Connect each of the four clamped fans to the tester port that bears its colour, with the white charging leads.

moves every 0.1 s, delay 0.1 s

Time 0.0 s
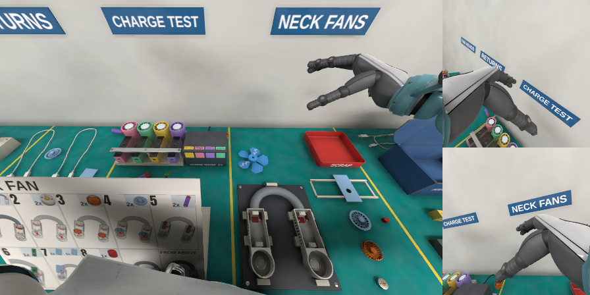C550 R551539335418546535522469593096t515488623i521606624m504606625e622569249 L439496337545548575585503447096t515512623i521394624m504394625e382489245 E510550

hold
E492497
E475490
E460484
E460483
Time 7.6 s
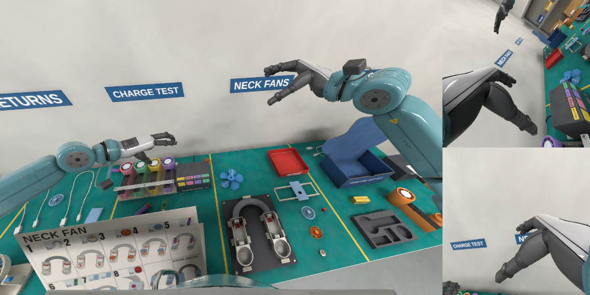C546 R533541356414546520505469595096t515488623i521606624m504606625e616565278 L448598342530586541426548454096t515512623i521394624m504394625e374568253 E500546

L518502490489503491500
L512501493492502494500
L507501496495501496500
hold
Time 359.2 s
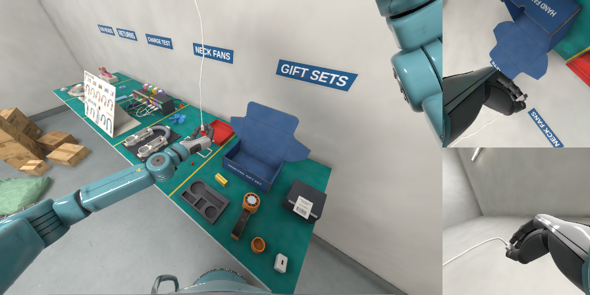C546 R494453370464521591460408505012t515531625i521558625m504556625e572513304 L481589368499498600400504499007t514466624i522445626m504443625e400584276 E500546

hold
Lt505475490m500509496
Lt505474490
hold
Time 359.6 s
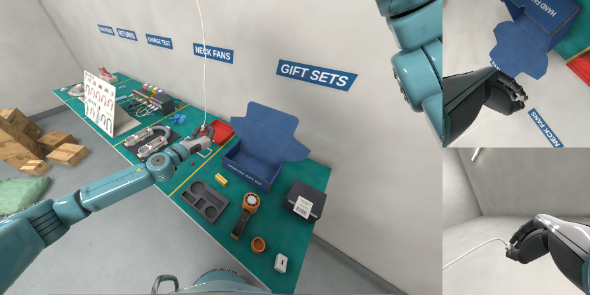C546 R494453370464521591460408505012t515531625i521558625m504556625e572513304 L481589368499498600400504499005t512465624i527448625m504442625e400584276 E500546

hold
hold
Lt505476491i493512495m500509497
Lt504488496i494503498m500502499
Lt503502500i496493500m500495500
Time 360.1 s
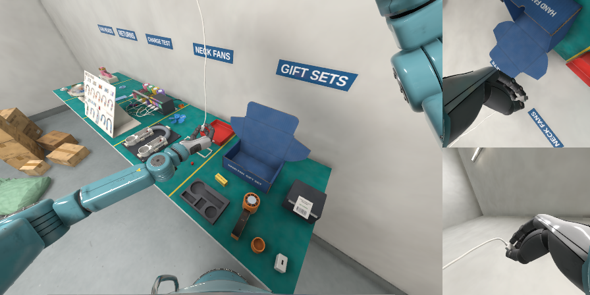C546 R494453370464521591460408505012t515531625i521558625m504556625e572513304 L481589368499498600400504499006t512465624i525447625m504442626e400584276 E500546

Lt503507501i497488500m500493500
Lt503509500i498489499m500493499
Lt502508500i498491500m500495500
Lt501503500i499497500m500498500
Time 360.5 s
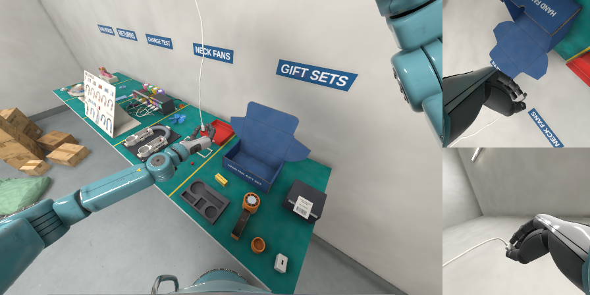C546 R494453370464521591460408505012t515531625i521558625m504556625e572513304 L481589368499498600400504499021t515471624i521435625m504435625e400584276 E500546

hold
Li500501500
Lm500501500
hold
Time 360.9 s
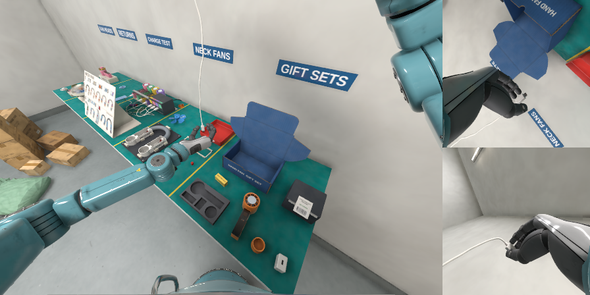C546 R494453370464521591460408505012t515531625i521558625m504556625e572513304 L481589368499498600400504499024t516473625i521434625m504434625e400584276 E500546

L499501500
hold
hold
Li500501500
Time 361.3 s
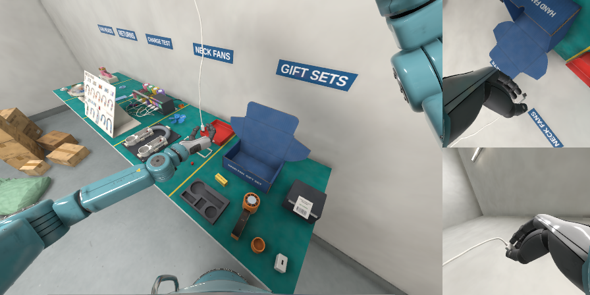C546 R494453370464521591460408505012t515531625i521558625m504556625e572513304 L481589368499498600400504499024t516473625i521434625m504434625e400584276 E500546

hold
hold
hold
hold
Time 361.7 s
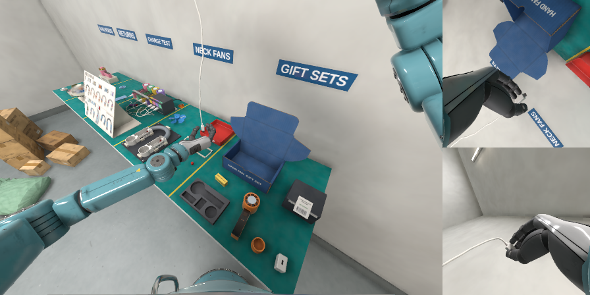C546 R494453370464521591460408505012t515531625i521558625m504556625e572513304 L481589368499498600400504499024t516473625i521434625m504434625e399584276 E500546

L500501500
hold
L500501500
hold
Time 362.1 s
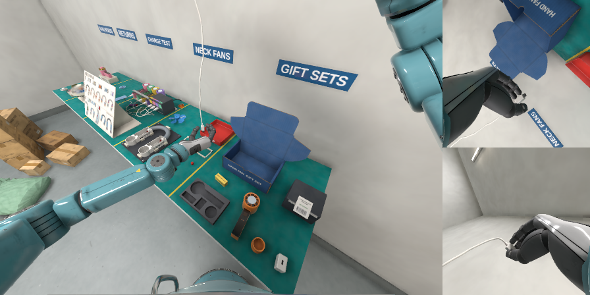C546 R494453370464521591460408505012t515531625i521558625m504556625e572513304 L481589368499498600400504499024t516473625i521434625m504434625e400585276 E500546

hold
hold
Lt499495500i500504500m500505500
hold
Lt500495500i500504500m500505500
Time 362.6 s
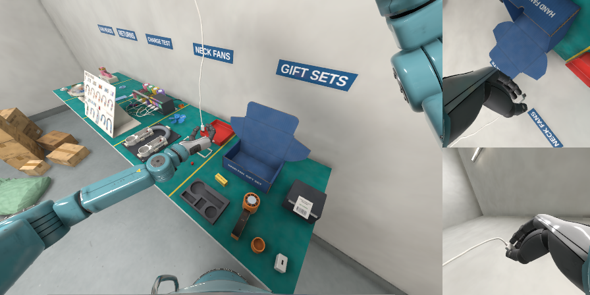C546 R494453370464521591460408505012t515531625i521558625m504556625e572513304 L481589368499498600400504499018t515470625i521437625m504438625e400585276 E500546

Lt500495500i500505500m500505500
Lt500495500m500505500
Lt500495500i500505500m500505500
Lt500499500i500501500m500501500
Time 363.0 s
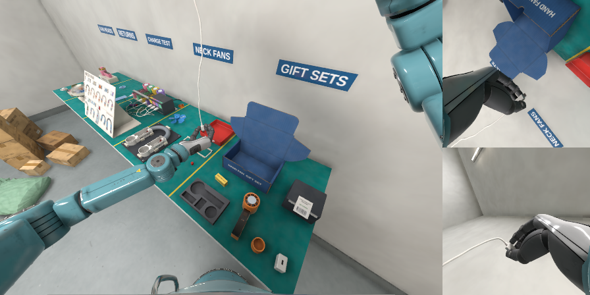C546 R494453370464521591460408505012t515531625i521558625m504556625e572513304 L481589368499498600400504499010t515466625i521441626m504442626e400585276 E500546

Lt501492497i500504498m500502498
Lt501485494i500508496m501504497
Lt502480493i500511496m501506497
Lt501482493
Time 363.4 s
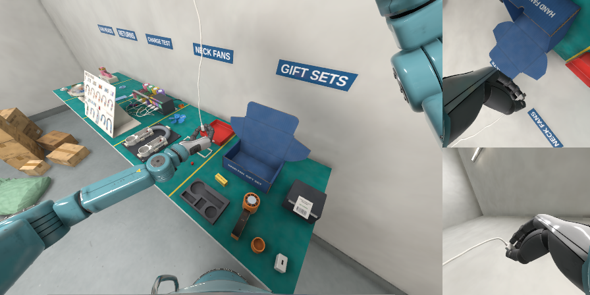C546 R494453370464521591460408505012t515531625i521558625m504556625e572513304 L481589368499498600400504499007t516464624i522442625m505442625e400585276 E500546

Lt501483494i499511496
Lm500507497
hold
hold
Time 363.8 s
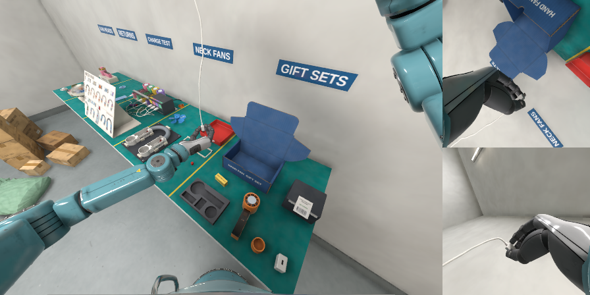C546 R494453370464521591460408505012t515531625i521558625m504556625e572513304 L481589368499498600400504499007t515464624i521442625m504442625e400585276 E500546

Le498493504
Le495485509
Le493480512
Rt501522492m501491496 Le494479514
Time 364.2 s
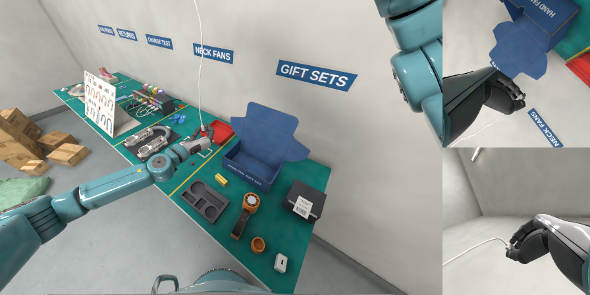C546 R494454370464521591460408505012t515531625i521558625m504556625e572514305 L481590368499498600400504499007t515464624i521442625m504442625e398580279 E500546

Le495477515
Le496476515
Le498475515
Le500474515
